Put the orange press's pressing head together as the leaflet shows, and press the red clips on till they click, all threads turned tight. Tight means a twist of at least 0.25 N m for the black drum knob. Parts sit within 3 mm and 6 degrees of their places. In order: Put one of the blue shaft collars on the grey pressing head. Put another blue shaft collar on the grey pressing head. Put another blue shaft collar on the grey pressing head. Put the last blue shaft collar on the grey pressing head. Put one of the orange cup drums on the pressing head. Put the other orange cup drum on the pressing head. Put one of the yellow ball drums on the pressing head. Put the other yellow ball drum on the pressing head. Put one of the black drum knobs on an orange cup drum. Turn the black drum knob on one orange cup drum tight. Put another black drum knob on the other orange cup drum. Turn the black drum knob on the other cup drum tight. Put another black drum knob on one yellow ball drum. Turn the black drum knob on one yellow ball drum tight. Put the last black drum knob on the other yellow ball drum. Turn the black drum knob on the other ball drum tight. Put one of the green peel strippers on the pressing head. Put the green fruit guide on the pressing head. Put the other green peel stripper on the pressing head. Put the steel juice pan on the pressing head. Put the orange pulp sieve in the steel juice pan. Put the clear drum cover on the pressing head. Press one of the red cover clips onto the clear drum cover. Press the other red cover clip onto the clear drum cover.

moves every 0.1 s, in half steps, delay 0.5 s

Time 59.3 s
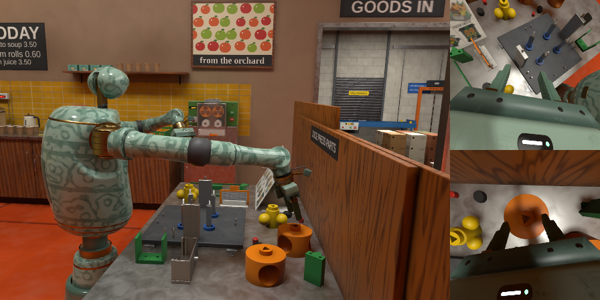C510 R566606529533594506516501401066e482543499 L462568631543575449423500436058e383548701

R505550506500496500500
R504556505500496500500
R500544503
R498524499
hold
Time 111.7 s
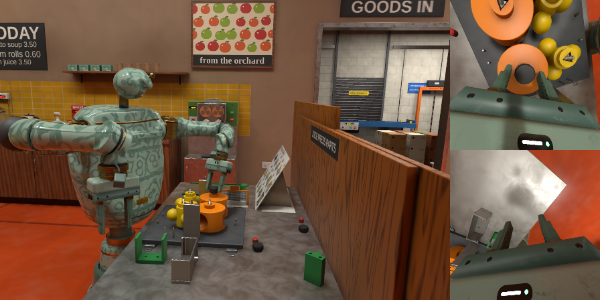C510 R436581438500600500424500435054e367527460 L490600588482595473416500555053e500545675

L499500502524452495500
L498500503522456496500
L498500503518466498500
L498500503513470499500
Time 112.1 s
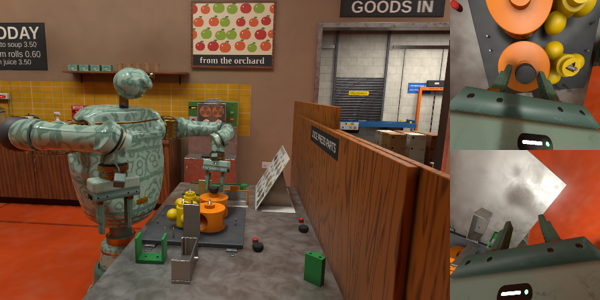C510 R436581438500600500424500435054e367527460 L491601588495598482404500528053e503545670

L499498502507442500500
L500498500503408500500
L500500500500392500500
L499500502498388499500
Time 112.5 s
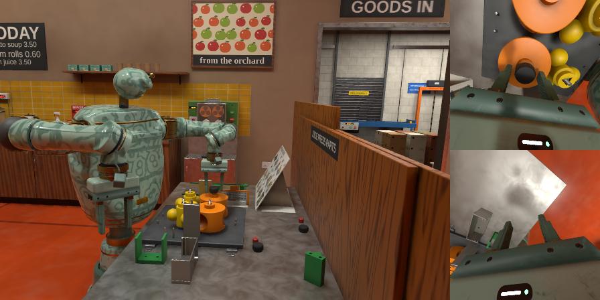C510 R436581438500600500424500435054e367527460 L490601589500600497400500497053e507545661

L499500502500388497500
L497500500501388498500
L498500499500386500500
L500500500500388500500e497518500
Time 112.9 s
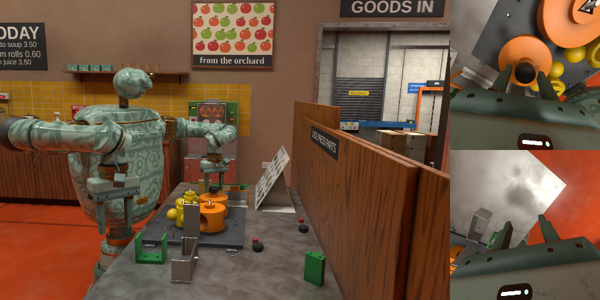C510 R436581438500600500424500435054e367527460 L490601589500600500418500443053e507547659

L499500502501388498500
L499498502501388498500
L498498499501388498500
L500500500501388498500
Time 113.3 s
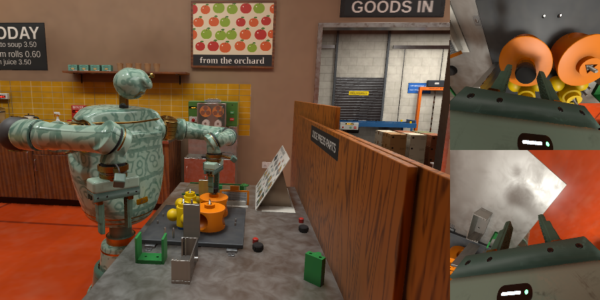C510 R436581438500600500424500435054e367527460 L490601589500600500487500401053e506552659

L500500500501388498500
L499500502498394499500
L497500500498432499500
L499500502500474500500
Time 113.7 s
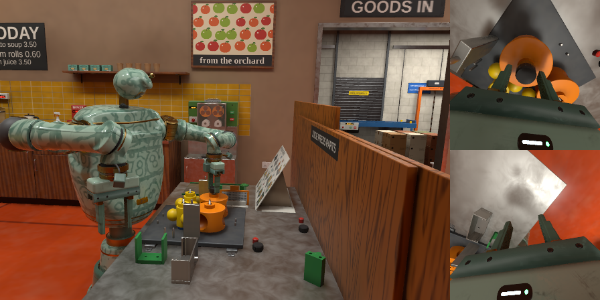C510 R436581438500600500424500435054e367527460 L490601589500600500563500423053e505557659

L500498500
hold
L499500502500508500460
L499500502500544500460
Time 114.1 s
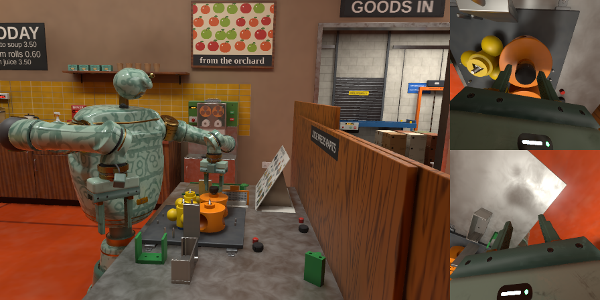C510 R436581438500600500424500435054e367527460 L490601589500600499598500481053e504562658

L497500500500584500460
L497500500500604500500
L496500502502608501500
L496500502500608503500
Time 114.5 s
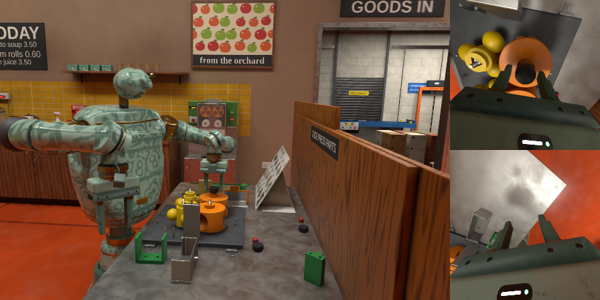C510 R436581438500600500424500435054e367527460 L491601589500600500598500481040e504561658

L496500502500608503500
L496500502502608501500
L496498502502608501500
L496498502500608503500
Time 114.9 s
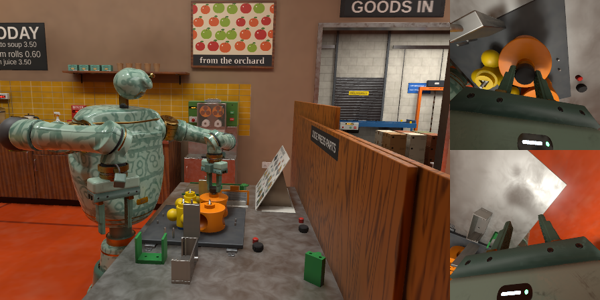C510 R436581438500600500424500435054e367527460 L491601589501600500565499424038e505557659

L498498503502610501500
L498498503502608501500
L498498503502608501500
L498498503502608501500
